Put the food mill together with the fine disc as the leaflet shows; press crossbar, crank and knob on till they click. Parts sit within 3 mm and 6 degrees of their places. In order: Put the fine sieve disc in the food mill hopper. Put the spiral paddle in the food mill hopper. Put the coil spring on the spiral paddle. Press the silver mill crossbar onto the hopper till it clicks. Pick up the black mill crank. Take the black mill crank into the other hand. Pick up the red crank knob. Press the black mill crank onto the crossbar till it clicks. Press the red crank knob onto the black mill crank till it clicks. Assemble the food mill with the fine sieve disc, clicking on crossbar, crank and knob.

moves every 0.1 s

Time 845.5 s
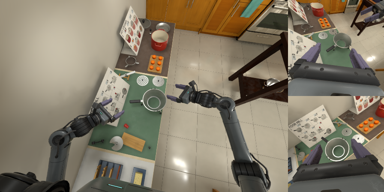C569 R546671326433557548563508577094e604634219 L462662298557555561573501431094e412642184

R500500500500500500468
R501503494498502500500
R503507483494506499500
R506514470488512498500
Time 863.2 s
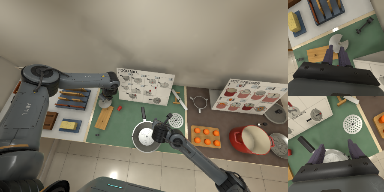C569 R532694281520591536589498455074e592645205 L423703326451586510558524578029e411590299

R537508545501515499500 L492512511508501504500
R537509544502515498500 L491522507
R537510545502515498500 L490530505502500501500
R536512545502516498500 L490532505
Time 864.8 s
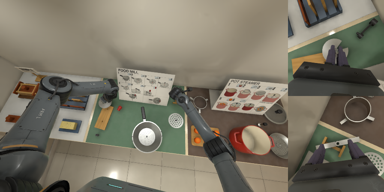C569 R576715333545586524548500412074e581636240 L417720330448584517559520578012e415603296

hold
hold
L501490499498501500500
L504478497496504499500
L512470491490512498500
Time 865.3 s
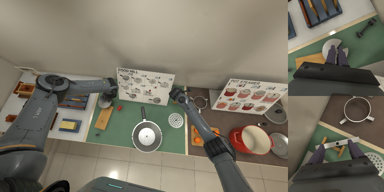C569 R576715333545586524548500412074e581636240 L418715329449585516561522576012e412599297

L521469482484520498500
L529472476481525497500
L532475474479528496500
L531478474480529495500
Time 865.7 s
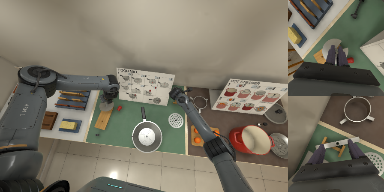C569 R576715333545586524548500412074e581636240 L430703320458590509584535541012e409589299

L531480474481529494500e502481505
L531482473482530494500e502484504
L531483475483531493500e502487503
L530485475483531492500
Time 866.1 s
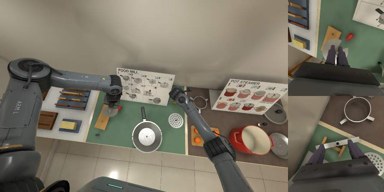C569 R576715333545586524548500412074e581636240 L444694308469595500595530490012e409582300

L529486475484531491500
L530487475486531490500
L530487476487531490500
L530487476488531489500
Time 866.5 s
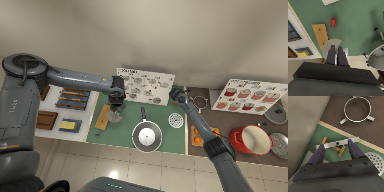C569 R576715333545586524548500412074e581636240 L457688297481598491580510441012e410579301

L530488475489531488500
R500500500 L529489475490531487500e505494502
L530490476491531486500e505494502
L530491475492531486500e506497502
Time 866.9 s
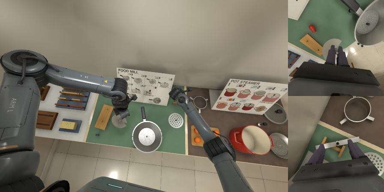C569 R576715333545586524548500412074e581636240 L470684286494598482543486411012e412576302

L530492474493531485500e508500502
L532492474495531484500
L532493474496530484500
L532496473496530484500
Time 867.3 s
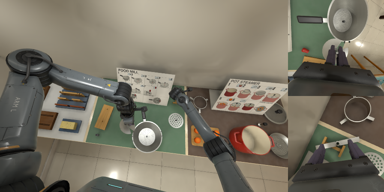C569 R576715333545586524548500412074e581636240 L484680274507596474493474404012e416577303

L534498472497531482500
L535502471499530481500
L535507471500529481500
L532516474501527482500
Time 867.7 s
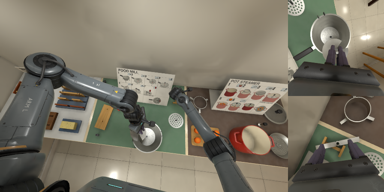C569 R576715333545586524548500412074e581636240 L499681262519592466444482420012e423582304

L526523479502524483500
L516524487502518487500e511518497
L507520494501512491500e506511498
L502514499501507494500
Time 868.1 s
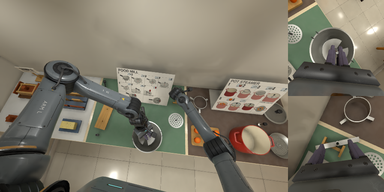C569 R576715333545586524548500412074e581636240 L507691255527588461421497439012e429590303

L500508500501504497500
L499504500500502499500
L500501500
hold
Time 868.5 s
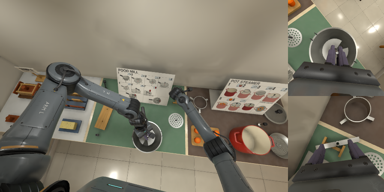C569 R576715333545586524548500412074e581636240 L508693255528587460418500442012e429591302

hold
hold
L500508501501500499500
L500516502501500498500
L499516501500500498500
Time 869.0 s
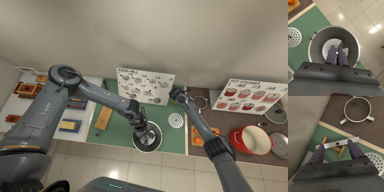C569 R576715333545586524548500412074e581636240 L508698255530587461418502442012e429593302

L499514500
L500513501
L500513500
L500513500
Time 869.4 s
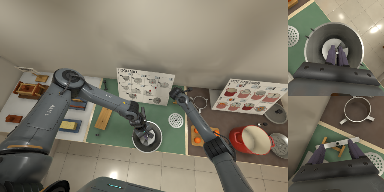C569 R576715333545586524548500412074e581636240 L507704255530587461418502443012e429597300

L500512500
L500510500
L500508500
L500505500
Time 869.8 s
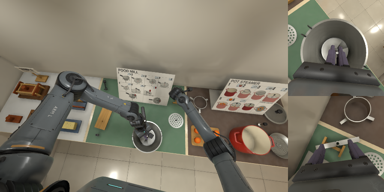C569 R576715333545586524548500412074e581636240 L508708255530587461418502443012e430600299

hold
hold
L499500500500500500516
hold
L500500500
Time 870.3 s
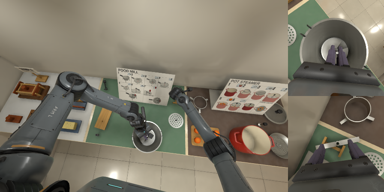C569 R576715333545586524548500412074e581636240 L507709255530587461418502443016e430601299

hold
hold
hold
L500498501
L498488503
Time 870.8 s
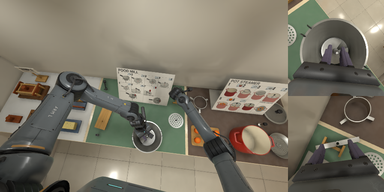C569 R576715333545586524548500412074e581636240 L508708255530587461418502443028e430600299

L496478504
L492473506501497501500
L487473506501492504540
L473480505501484508500
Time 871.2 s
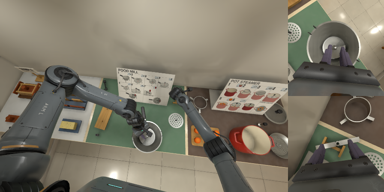C569 R576715333545586524548500412074e581636240 L504697258530588463422501438028e424593301

L460489502501477510500
L451497500502472511500
L451501499502469512500
L453504499502467511500e454507479
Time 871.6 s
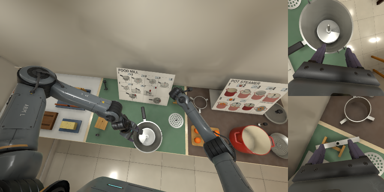C569 R576715333545586524548500412074e581636240 L484695258527594478454492411068e405590297

L455506499503467509500e454509475
L455507499504467508500e457507473
L457507499505466507500e455511465
L458508499505466505500
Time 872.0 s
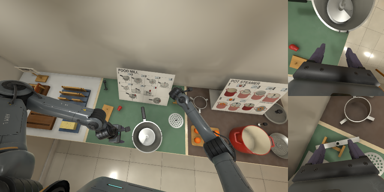C569 R576715333545586524548500412074e581636240 L464697258522598496506495400068e384595284

L458509499505467503500
L459509500506466501500e458498453
L459509499506466500500e460496449
L457511498506466499500e466494450
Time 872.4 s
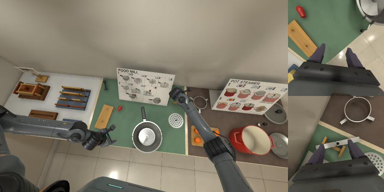C569 R576715333545586524548500412074e581636240 L446701257516598514555503417068e366594264

L456512500507466497500e474493456
L454513500508467496500e483495466
L454514500509468495500e489499473
L455516501510470494500
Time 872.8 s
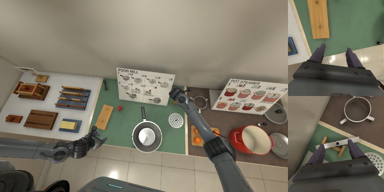C569 R576715333545586524548500412074e581636240 L425707257509595531590506456068e358592248

L460517501509474493500
L472515502507482494500
L483512502505489496500
L492509502503493498500
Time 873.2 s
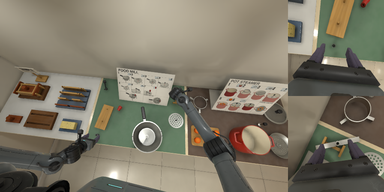C569 R576715333545586524548500412074e581636240 L411714257506590543599501485068e357595245

L497507501501496499500
hold
hold
L500500500
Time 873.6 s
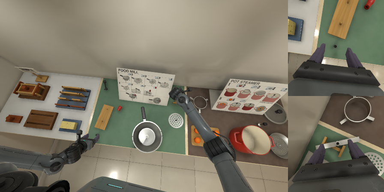C569 R576715333545586524548500412074e581636240 L410716258505590544599500489068e358596245

hold
hold
L501512502500493500478
L501524504500486500500
L501532505500484500500
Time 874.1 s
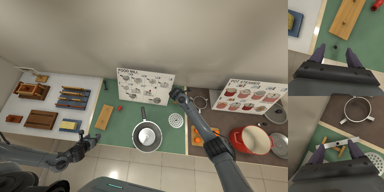C569 R576715333545586524548500412074e581636240 L411723259499590544600500502068e361602246

L499534507501484501500
L499528506500490501500
L500519504500496500500
L498509502500499500500
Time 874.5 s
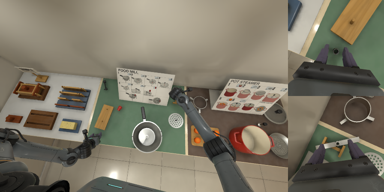C569 R576715333545586524548500412074e581636240 L410734261493589544599500515046e367612248

hold
hold
L500500500500500500460
L500500500500500500460
L500500500500500500460
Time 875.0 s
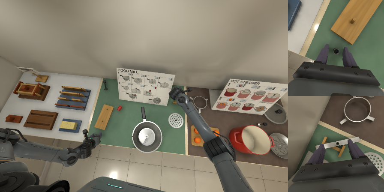C569 R576715333545586524548500412074e581636240 L410734261493589544599500515041e367612248

hold
L500500500500500500467
hold
hold
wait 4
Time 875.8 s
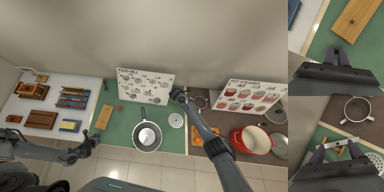C569 R576715333545586524548500412074e581636240 L410734261493589544599500515017e367612248

L501488500499501500500
L505475500499504500500
L518467499498509501500e491482504
L534464498497514501500e495486507
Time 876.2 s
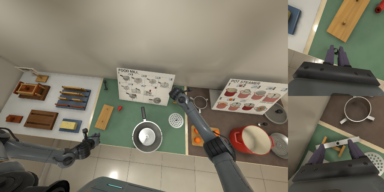C569 R576715333545586524548500412074e581636240 L416722261497591542600502505017e364606249

L546465498497519500500
L551467497497522500500
L554469497497524500500
L556470497497525500500
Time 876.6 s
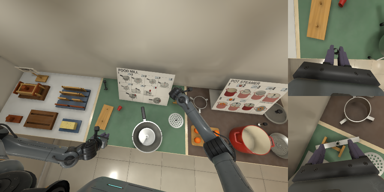C569 R576715333545586524548500412074e581636240 L439708259510593537596502471017e364604252

L557472497498526499500
L558473496499526499500e514506521
L558474496499526498500e518507524
L559476496500525498500e522511526
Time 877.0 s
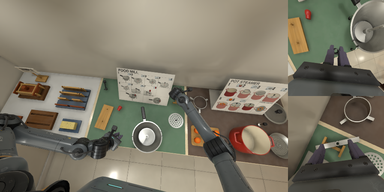C569 R576715333545586524548500412074e581636240 L465696258525593529577500436017e370607260

L556479495501524498500e529516526
L555481495501522497500e535519526
L552483496501520497500
L550487497502517498500
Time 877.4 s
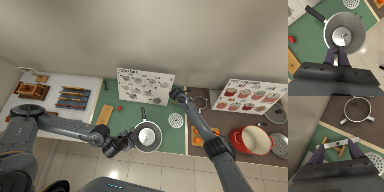C569 R576715333545586524548500412074e581636240 L489687256537591521552499414017e385615272

L541493498502513499500
L529499498501509499500
L515502499500505499500
L507504499
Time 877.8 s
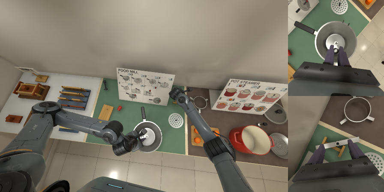C569 R576715333545586524548500412074e581636240 L500687255540590518541500409017e399621277

L502503500500501500500
hold
L500501500
hold
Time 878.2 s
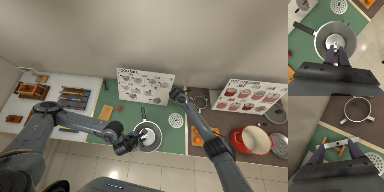C569 R576715333545586524548500412074e581636240 L500688255540590518541500409017e399621277

hold
hold
R503512500502499501478 L510503502501500499500
R507524500504498502500 L519507504
R510532501504497503500 L518510504500500499500
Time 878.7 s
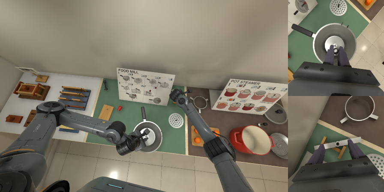C569 R577720333543586527549503413074e581636240 L504689256541589519541500409017e402623277

R508535505504496503500 L511512503
R504528505 L504513502
R503518503502499500460 L501515500
R502509502501500500460 L500521500
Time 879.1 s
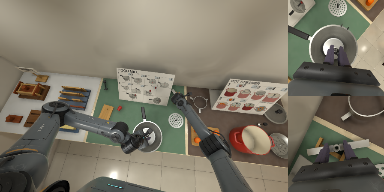C569 R580732335540586532552507415038e576636243 L507695257541589518541500409017e405624278

R500503500500500500462 L500527500
L499529500
L499526500
L500520500
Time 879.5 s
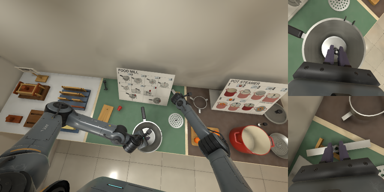C569 R580733335540586532552508415022e576635244 L507707257541589519541500409017e406625277

L500513499
L499509499
L500507499
L500504500
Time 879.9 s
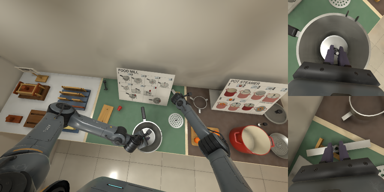C569 R580733335540586532552508415022e576635244 L507712257542589518541500409017e408626277

hold
hold
hold
L500500500500500500517
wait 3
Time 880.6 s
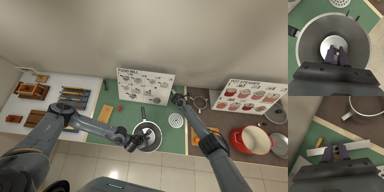C569 R580733335540586532552508415022e576635244 L507712257542589518541500409023e408626277

hold
hold
R500495499 L498494498
R500483499e513504489 L496482497
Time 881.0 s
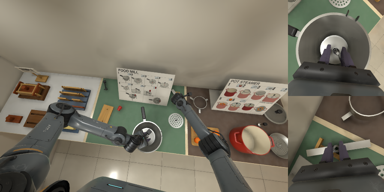C569 R580732335540586532552507415022e577636243 L507711257542589518541500409034e407626277

R499467498500499502500e523505480 L494472498
R497453493501499503500 L492467498500499500500
R494447484501498504500 L487469504499497501540
R488449474501497504500 L478479516499493502540
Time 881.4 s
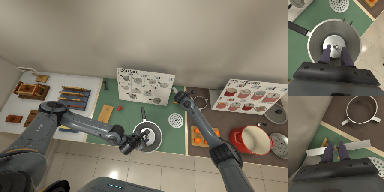C569 R579713331536587534553511416022e588638232 L503698257541589519542499409034e401622277

R484454466500495504500 L469488529498489502540
R480461459499491503500 L462495538497486502540
R478466454498488501500 L458500545497484503540
R476471451497485500500 L458503546497482503534
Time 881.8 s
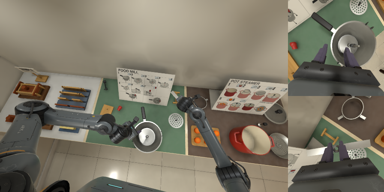C569 R570695313528589537563513424022e592643212 L487695273534591523560498420061e388614275

R474476450497482499500 L458505546498481503500
R471480449497481499500 L458507546498481503500
R469483448497480499500 L459507546499480502500
R468486449498480499500 L459508546499479502500
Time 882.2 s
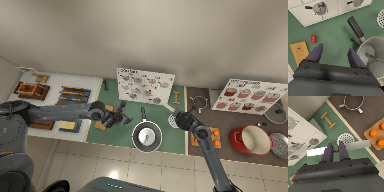C569 R558685291517590541583509445022e586647191 L469697293522593529581498441081e379606272

R466489449499480498500 L460509546500479502500e492489499
R464492450499479498500 L461509546501479502500e495492500
R460495453499478498500e536481497 L460510546501479501500e496495500
R455498454500479498500e543479524 L459511545501479501500
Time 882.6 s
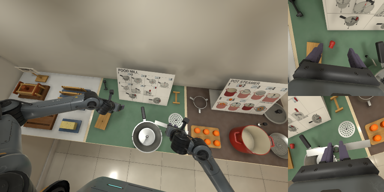C569 R542681269507590544596505473022e597641183 L450702314510594534596500471081e376603272

R453502459500480498500e528487544 L461511547502479501500
R449507465500481498500e502500550 L461512546503480501500
R446512476500483498500e482509548 L459512545503481501500
R448515492500485498500e471514546 L460514545503482500500
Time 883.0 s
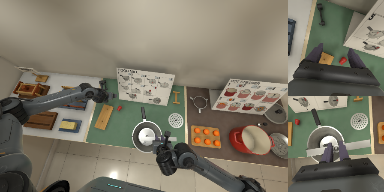C569 R520683254498589546600502501022e602639205 L433707334498593538600502502081e378603273

R458515505500488499500e471509539 L463515545504483500500
R472512511500491499500e479504532 L466516540504486500500
R485507511500494500500e489500522 L474515531503489500500
R493504508500497500500 L483513521502492500500
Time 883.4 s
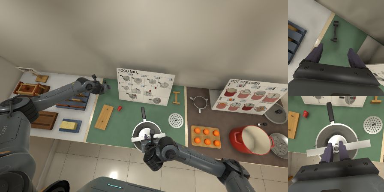C569 R507688258493589546599500515022e592641219 L418714352489591541597501524081e383607276

R497502505 L491509513502496500500
L495507507501498500500
L497505503
hold
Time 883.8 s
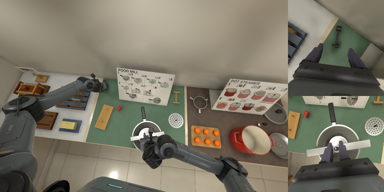C569 R506689259493589546599500516022e591642220 L415717356488590542596500529081e386609277

hold
hold
R499508500 L499512503500500500478
R499516500 L498524507
